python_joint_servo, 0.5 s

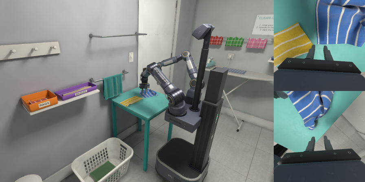R joints 12 40 23 84 -38 66 -20, 536 -219 136, 0 0 -100, 69 -72 0, 30. L joints -21 66 2 63 -23 62 4, 574 -12 56, 0 0 -100, -52 -86 0, 29. Torso joints 441. Base. Camera -467 1231 796, 62 -67 -40, -73 -68 1
right.servo_j([0.218, 0.700, 0.396, 1.466, -0.666, 1.147, -0.345])
right.gripper.move(0.030)
left.servo_j([-0.365, 1.148, 0.037, 1.093, -0.410, 1.076, 0.070])
left.gripper.move(0.029)
torso.move(0.441)
base.move(0.000, 0.000, 0.000)

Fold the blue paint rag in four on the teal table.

right.servo_j([0.253, 0.705, 0.442, 1.440, -0.685, 1.181, -0.483])
left.servo_j([-0.384, 1.197, 0.015, 1.049, -0.387, 1.069, 0.173])
